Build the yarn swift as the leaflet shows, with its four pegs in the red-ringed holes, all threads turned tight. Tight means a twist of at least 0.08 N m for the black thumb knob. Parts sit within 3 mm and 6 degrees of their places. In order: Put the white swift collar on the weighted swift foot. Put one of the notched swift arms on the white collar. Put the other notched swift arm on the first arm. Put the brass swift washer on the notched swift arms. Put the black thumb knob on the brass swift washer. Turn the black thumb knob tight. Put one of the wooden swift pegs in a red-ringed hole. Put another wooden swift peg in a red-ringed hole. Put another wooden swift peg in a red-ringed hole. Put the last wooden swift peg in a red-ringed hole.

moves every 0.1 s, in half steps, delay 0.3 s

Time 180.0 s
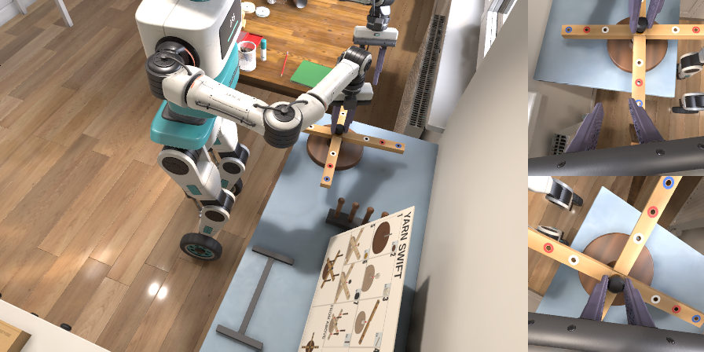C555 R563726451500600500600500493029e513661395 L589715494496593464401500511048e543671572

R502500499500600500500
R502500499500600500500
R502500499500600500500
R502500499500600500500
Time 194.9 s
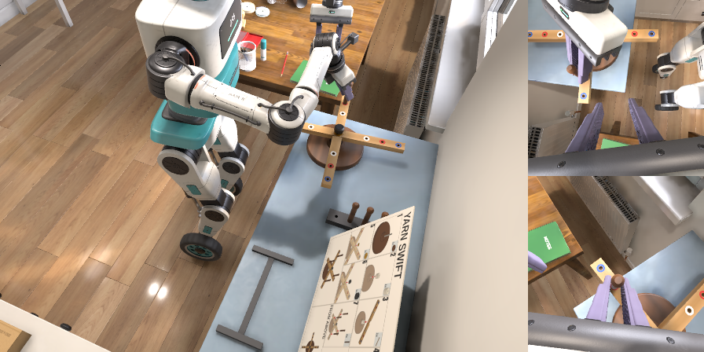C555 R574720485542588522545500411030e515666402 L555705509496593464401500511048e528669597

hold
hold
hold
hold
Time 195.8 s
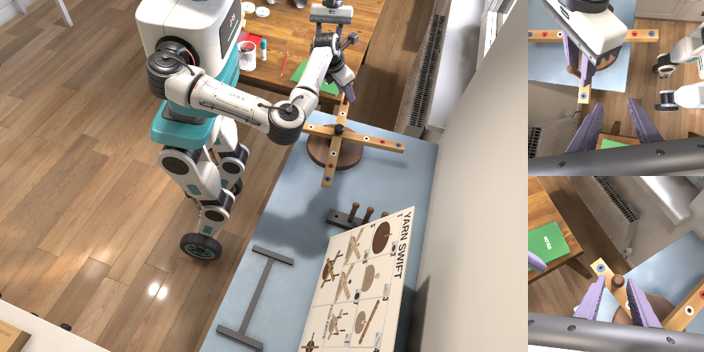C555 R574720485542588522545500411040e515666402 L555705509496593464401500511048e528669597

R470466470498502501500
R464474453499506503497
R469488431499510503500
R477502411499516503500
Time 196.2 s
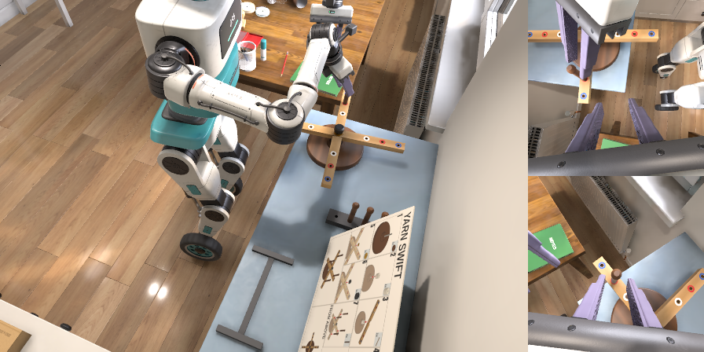C555 R570710482542588522545500411040e515662399 L555705509496593464401500511048e528669597

R486510402498520505500
R494512401498520505500
R501512400498522505500
R504510398498524505500e459496456
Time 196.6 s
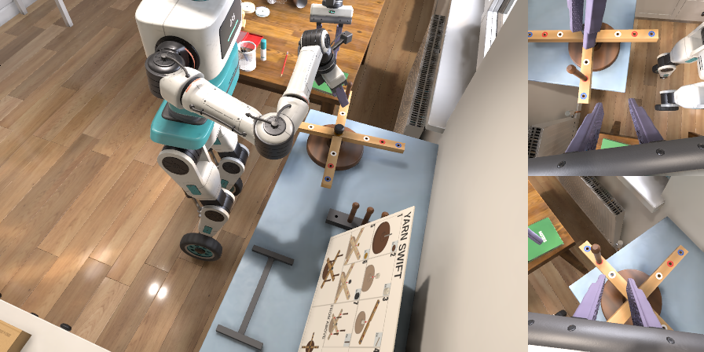C555 R564709465543589517536500407037e508661387 L555705509496593464401500511048e528669597

R507506399497526504500e457492456
R509502398498528501500e457494461
R509502398498530501497e459494464
R507502399500532500500
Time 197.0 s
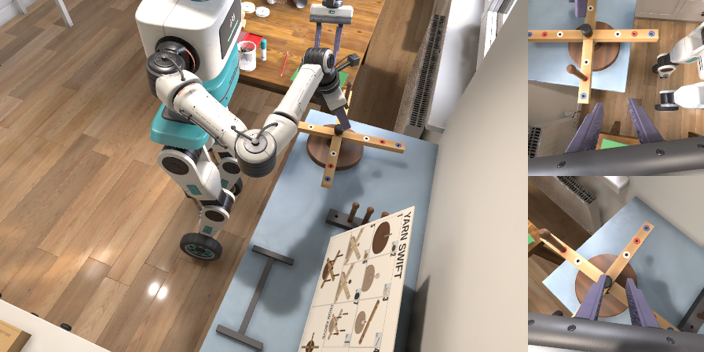C555 R565711443542591509519501402037e498661375 L555705509496593464401500511048e528669597

R507498399499532498500
R506498397498532496500
R504498398498530496500
R502498399498530496500
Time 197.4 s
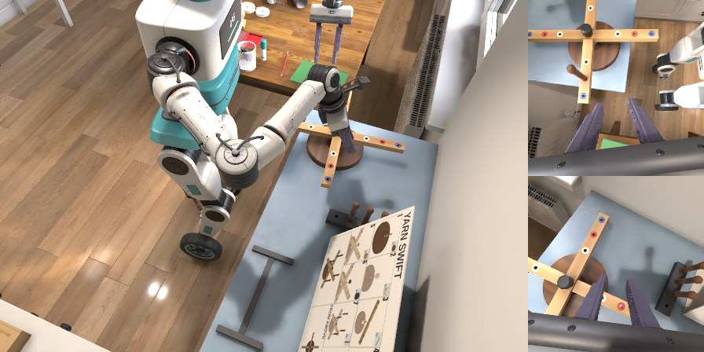C555 R566711420542591499496501400034e489660366 L555705509496593464401500511048e528669597

R500498398498528496500
R497500402498524496500
R496508413498518496497
R495516429497512499497
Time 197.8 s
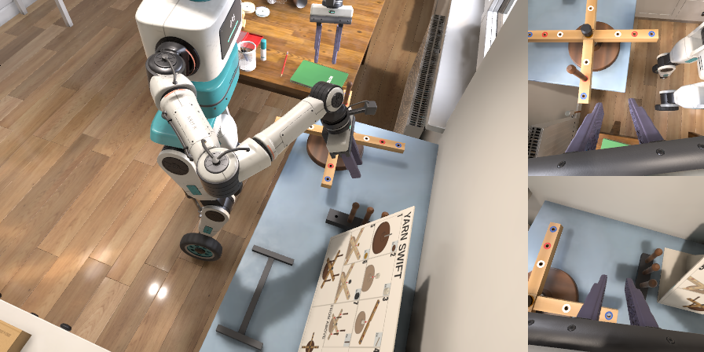C555 R567711397543589488473501404034e480660361 L555705509496593464401500511048e528669597

R496522455497508499497
R497524479
R497518495500500500500
R499506498
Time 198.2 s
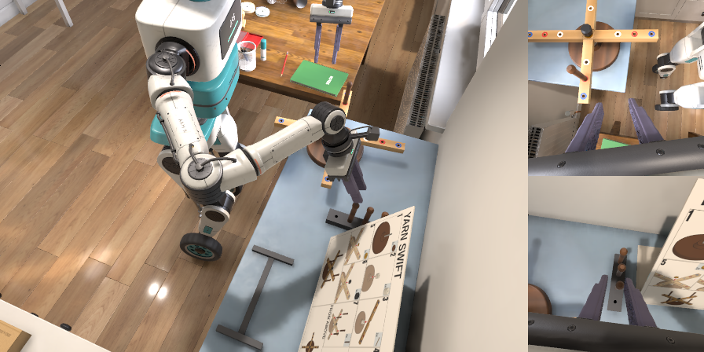C555 R567713380543589482461500408031e472661357 L555705509496593464401500511048e528669597

hold
hold
R500522500
R501544502e497504499
R500552500e498510501
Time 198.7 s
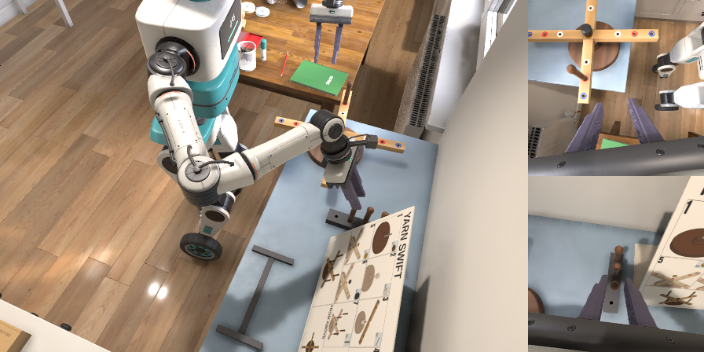C555 R566716378543588482461500408031e470662357 L555705509496593464401500511048e528669597

R500546500e499518503
R500544500e498512501
R500540500e498512501
R500534500e501510502
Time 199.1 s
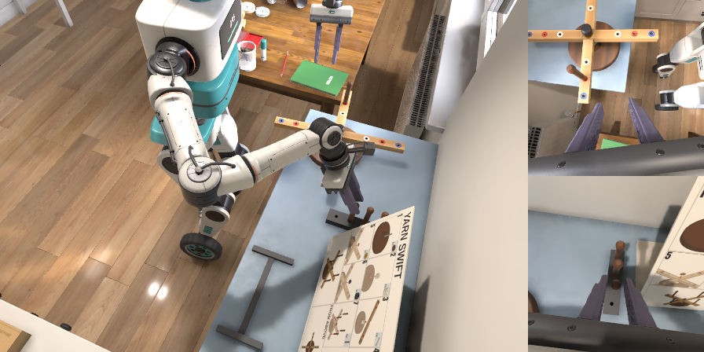C555 R566723378543588482461500408031e470663357 L555705509496593464401500511048e528669597

R499530503e501510502
R500516500
hold
hold
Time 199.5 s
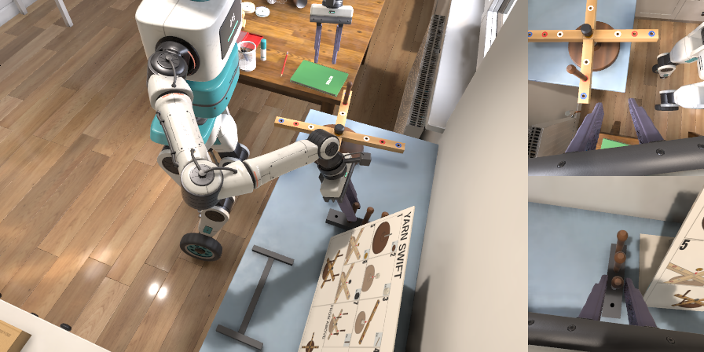C555 R566732378543588482461500408031e470666357 L555705509496593464401500511048e528669597

R500500500500500500469
hold
hold
hold
hold
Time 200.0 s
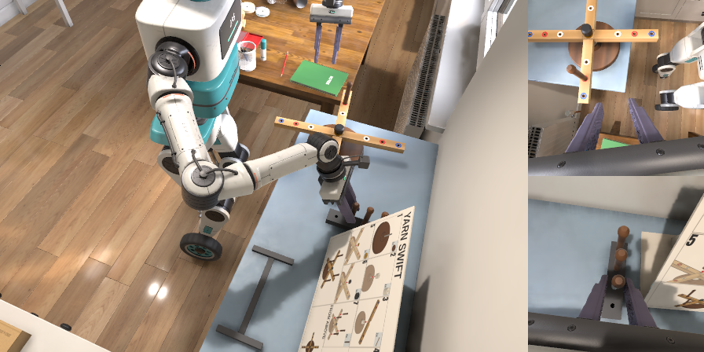C555 R566735378543588482461500408031e470667358 L555705509496593464401500511048e528669597

hold
R500482500
R500462500
R500454500
R498454501
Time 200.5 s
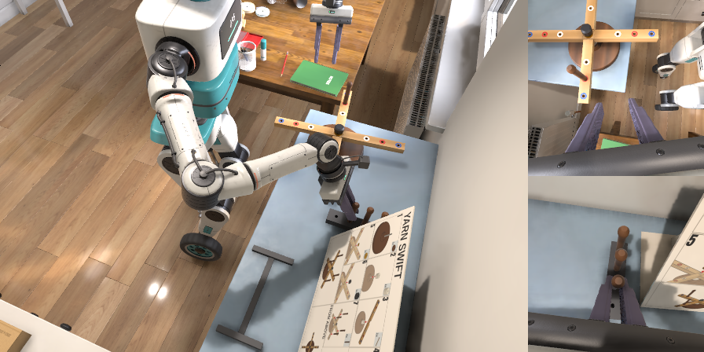C555 R566735378543588482461500408013e470667358 L555705509496593464401500511048e528669597

R498450505
R497442512
R491436531
R485432552
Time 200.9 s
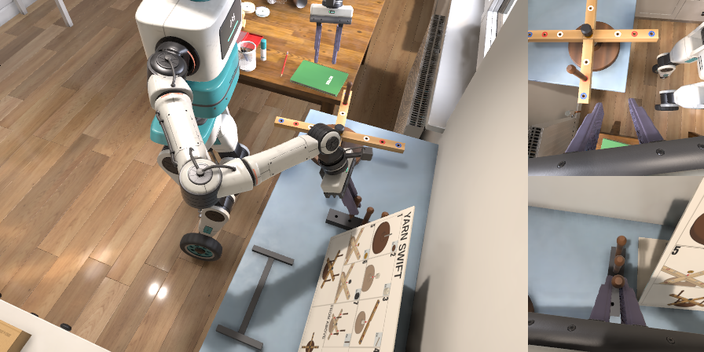C555 R566725378543588482461500408013e470664357 L555705509496593464401500511048e528669597

R481440567
R479452577
R475466583e536482514
R475476587
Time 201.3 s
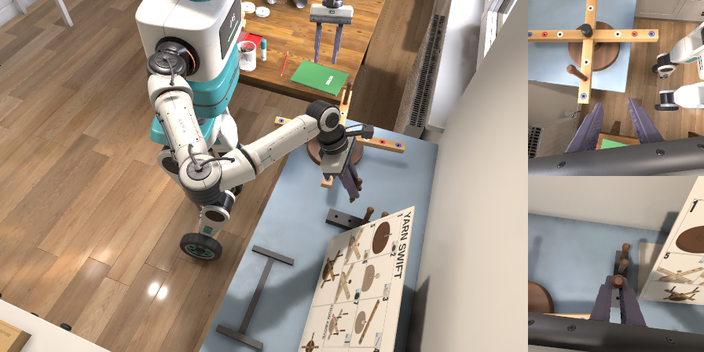C555 R564711385543588482461500408013e472660357 L555705509496593464401500511048e528669597

R475494587
R477512582
R482536560
R490552534
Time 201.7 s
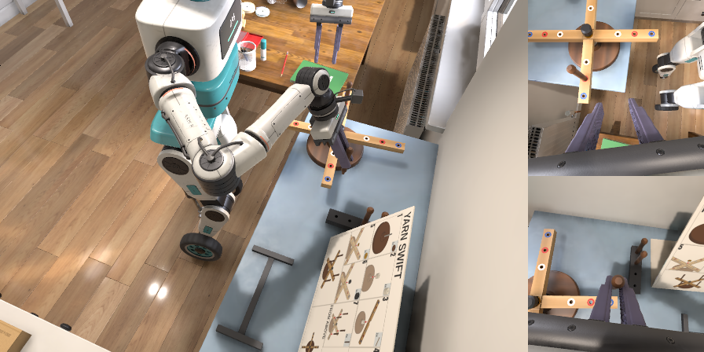C555 R559703403543588481461500408013e480657361 L555705509496593464401500511048e528669597

R495550513
R498536505
R499518503
hold
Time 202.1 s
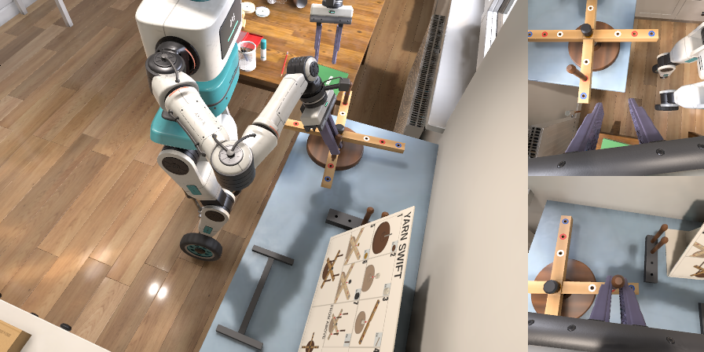C555 R555710416543588481461500408013e487660365 L555705509496593464401500511048e528669597

hold
R501502497
R504504498
R502506499
R500508500
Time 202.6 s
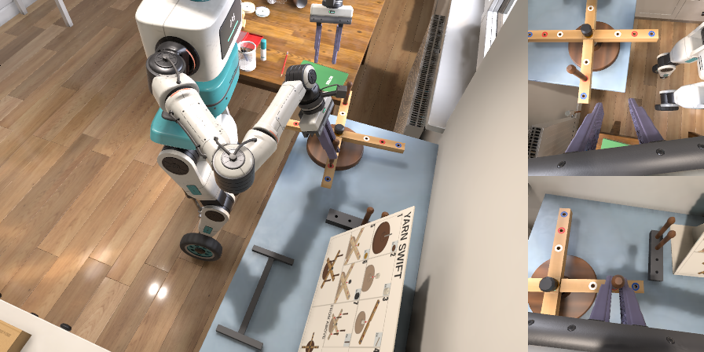C555 R554715417543588482461500408013e487663365 L555705509496593464401500511048e528669597

R498508501
R500506500
R500504500
hold
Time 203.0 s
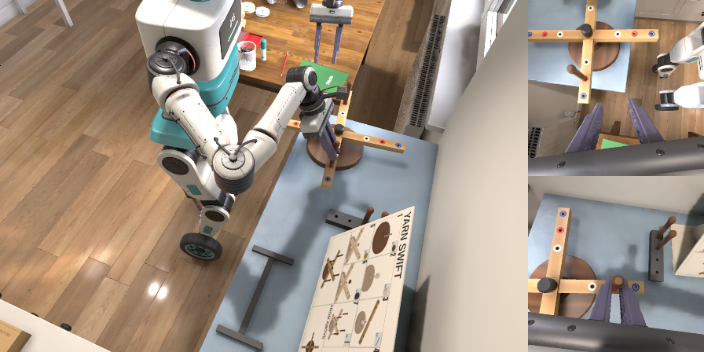C555 R555716417543588482461500408013e487663365 L555705509496593464401500511048e528669597

hold
hold
R500504500
R500508500
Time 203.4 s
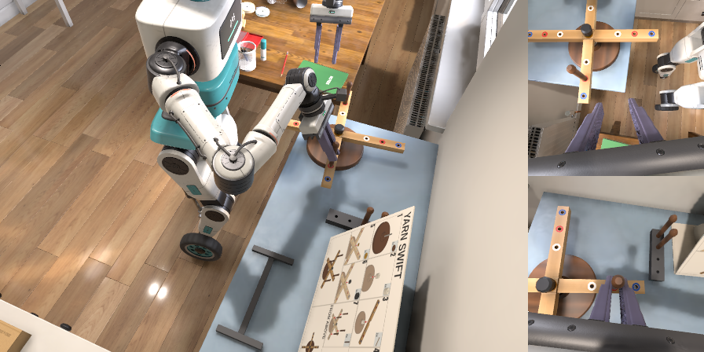C555 R555717417543588482461500408013e486664365 L555705509496593464401500511048e528669597

R500508500
R500508500
R500508500
R500508500
R500506500
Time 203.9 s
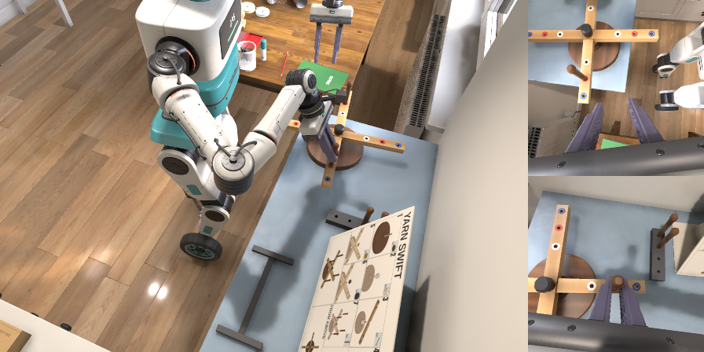C555 R555718417543588482461500408013e486664365 L555705509496593464401500511048e528669597

hold
hold
hold
R500500500500500500526
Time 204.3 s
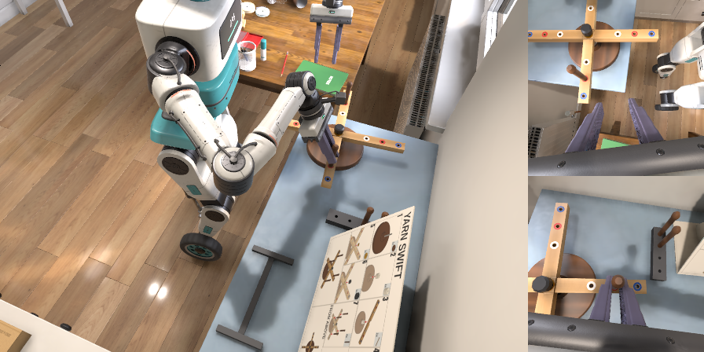C555 R555720417543588482461500408013e486665365 L555705509496593464401500511048e528669597

hold
hold
hold
hold
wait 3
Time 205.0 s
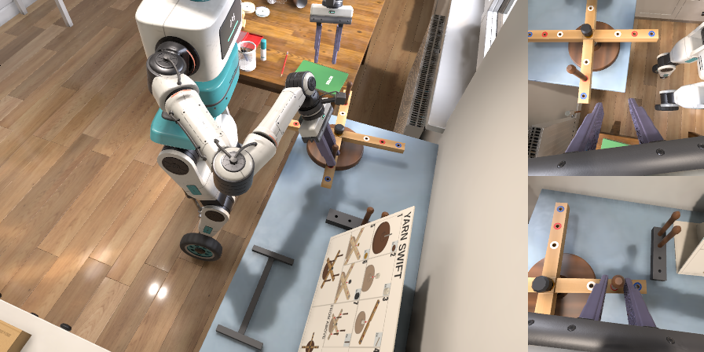C555 R555720417543588482461500408039e486665365 L555705509496593464401500511048e528669597

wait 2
R496482502
R491462504
R484456508
R479456508500498500500e502472499
R478452506
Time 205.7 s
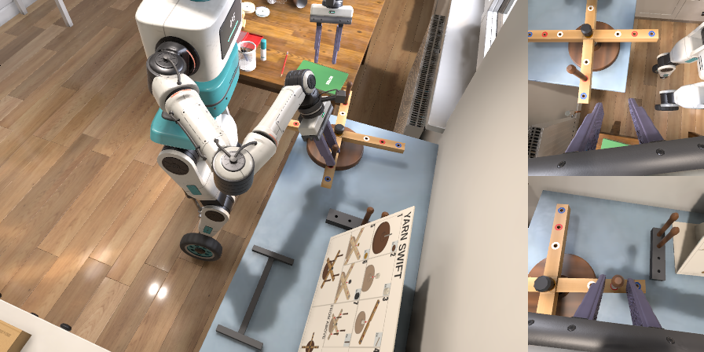C555 R554717417543588482461500408039e486665365 L555705509496593464401500511048e528669597

R483444502500496500497
R493436486500492500500
R507436463500490500500
R525460441500490500500
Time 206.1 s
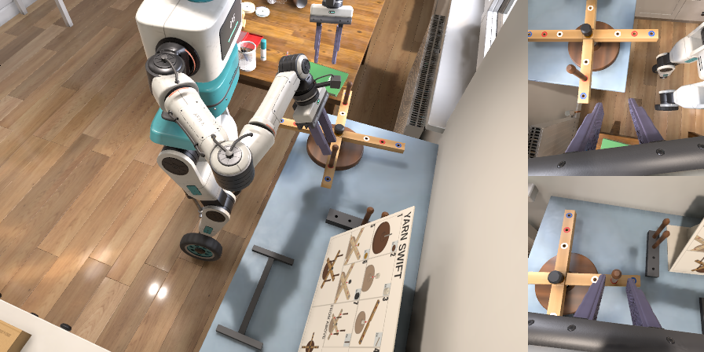C555 R550707419544588482462500407039e486659365 L555705509496593464401500511048e529670597

R539486424500490500500
R546508416500490500500
R549520417500490500500
R548526419500492500500
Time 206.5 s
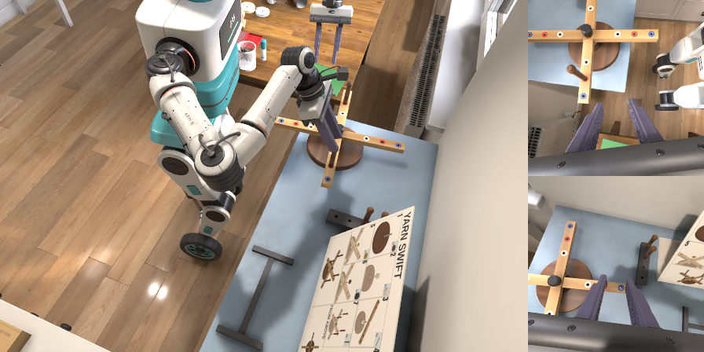C555 R553696409545588486469500405036e480655361 L555705509496593464401500511048e529670597

R550532423499494498497
R550538425499496498500
R549544430499498498496
R540548445e506510504
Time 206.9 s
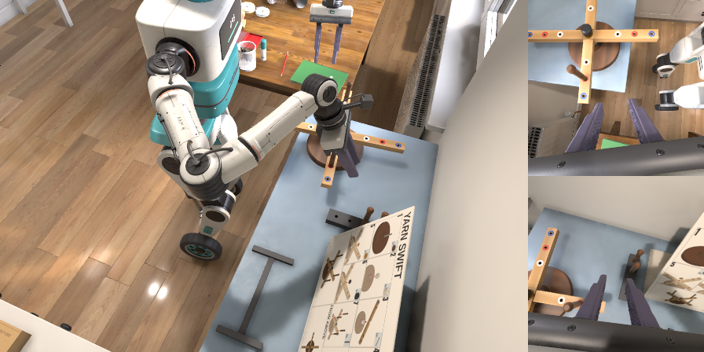C555 R564700391545589489476501403036e473657357 L555705509496593464401500511048e529670597

R531550458
R519544475
R510536489
R505518497
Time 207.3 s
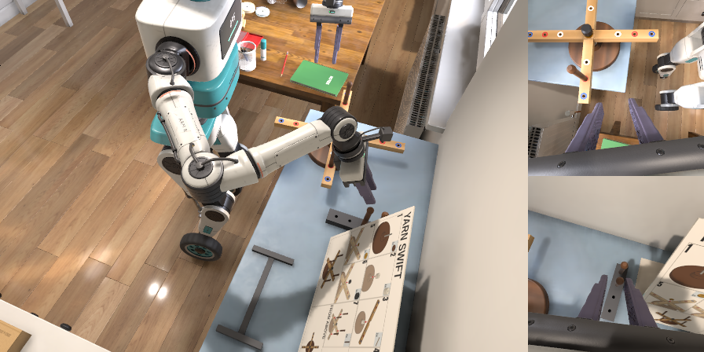C555 R574710377546588490477501403032e473660358 L555705509496593464401501511048e528669597

hold
R498500501498500501500
R498500501
hold
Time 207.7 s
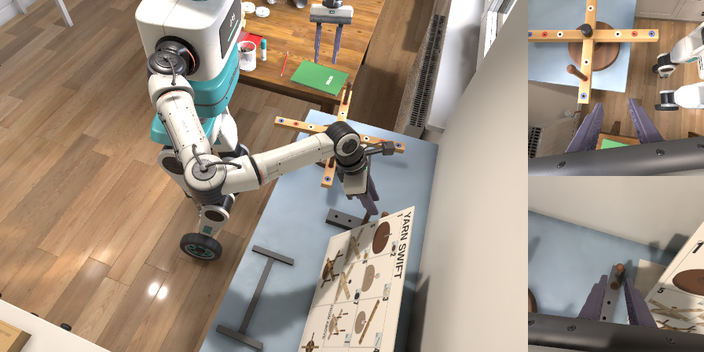C555 R576716374546588490477501403032e473662358 L555705509496593464401500511048e528669597

R500504500
R501522502
R501542502
R500550500
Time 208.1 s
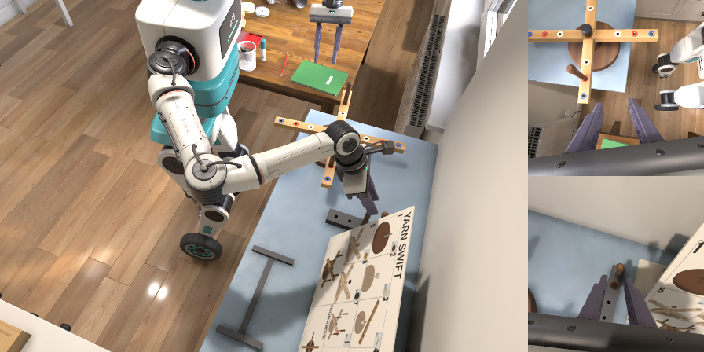C555 R576716374546588489477500403032e474662358 L555705509496593464401500511048e528669597

R500548500
R500542500
R500538500
R500534500
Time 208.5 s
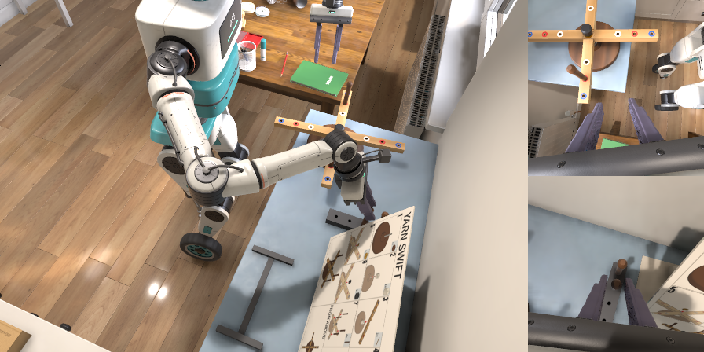C555 R576725375546588489477500403032e473665359 L555705509496593464401500511048e528669597

R500530500
R500518500
R500506500
hold
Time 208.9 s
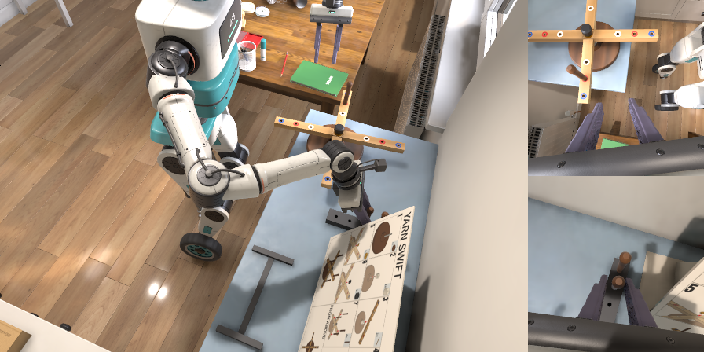C555 R576733375546588489477500403032e473668359 L555705509496593464401500511048e528669597

R500498500502500499468
hold
hold
hold
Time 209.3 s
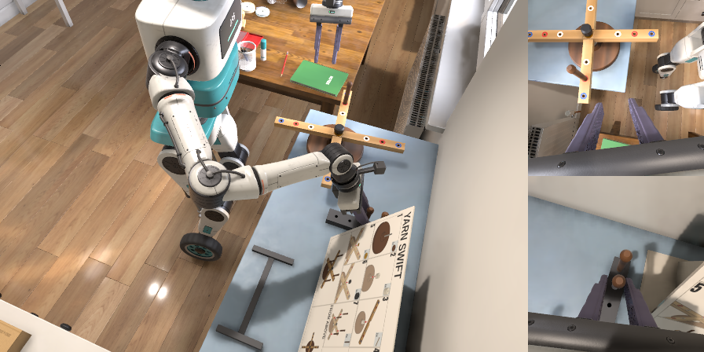C555 R576735375546588489477500403032e473669359 L555705509496593464401500511048e528669597

hold
hold
hold
hold
R500482500
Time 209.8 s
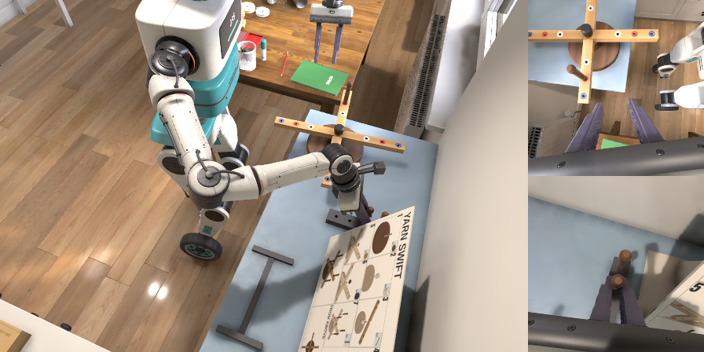C555 R576734375546588490477501403013e473669359 L555705509496593464401500511048e528669597

R500462500
R500452500
R500452504500498500500
R498456528500492500500
R499462554500486500500e512480501
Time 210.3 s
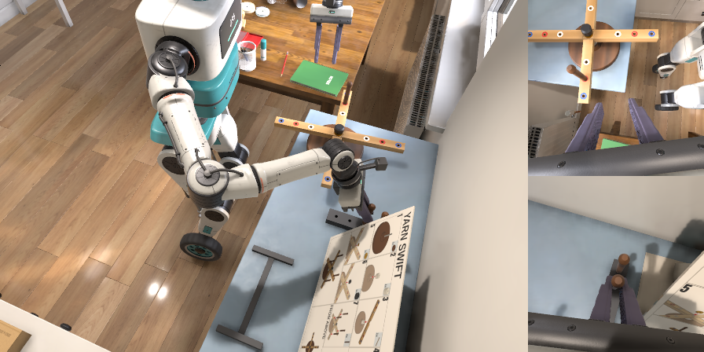C555 R576729375546588490477500403013e473668359 L555705509496593464401500511048e528669597

R507472579498480501500e524488508
R514480593501474502500e536496516
R527486598501470502500
R540486596500468500500
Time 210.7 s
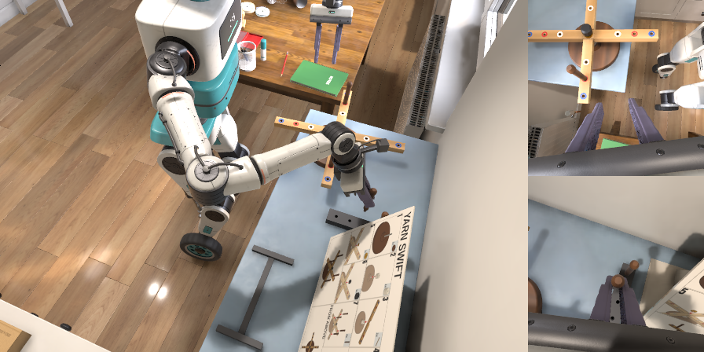C555 R576720383547588493485500401013e474664359 L555705509496593464401500511048e528669597

R545484594500466500500
R548480590502468499500
R549478588501470497500
R547478588499470498500
